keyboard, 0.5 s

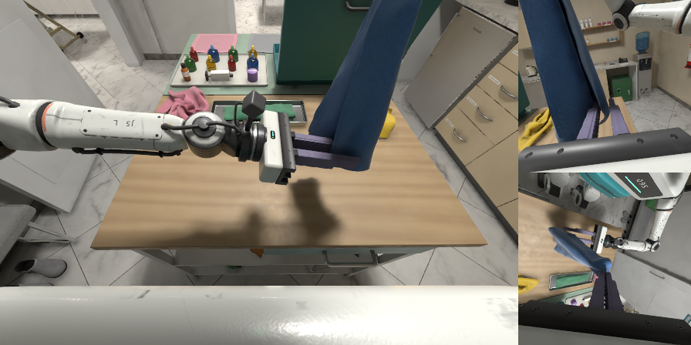R 152 13 282, -64 76 13, -77 -63 -12, 3. L 165 277 231, 98 21 1, 1 0 -100, 21. Base. Head 0 55. Camera 1309, 0 82 57, 100 0 0

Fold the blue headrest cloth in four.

R> z3 L> a13 f13 w1 x3
